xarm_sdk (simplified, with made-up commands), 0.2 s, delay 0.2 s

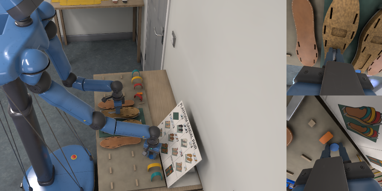R 625 -289 26, 0 0 -100, 87 -49 0, 30. L 451 62 63, 0 0 -100, 1 -100 0, 13. Base. Camera 378 -1263 1526, 13 70 -70, 99 -14 4
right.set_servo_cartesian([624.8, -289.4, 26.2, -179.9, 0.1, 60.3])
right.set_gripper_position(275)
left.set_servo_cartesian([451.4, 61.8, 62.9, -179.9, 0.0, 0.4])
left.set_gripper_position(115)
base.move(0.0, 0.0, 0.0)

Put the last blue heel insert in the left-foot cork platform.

right.set_servo_cartesian([620.3, -283.5, 54.0, -180.0, 0.0, 60.4])
right.set_gripper_position(0)
left.set_servo_cartesian([450.7, 62.1, 62.6, -179.8, 0.0, 0.4])
left.set_gripper_position(205)
base.move(0.0, -0.1, 0.0)
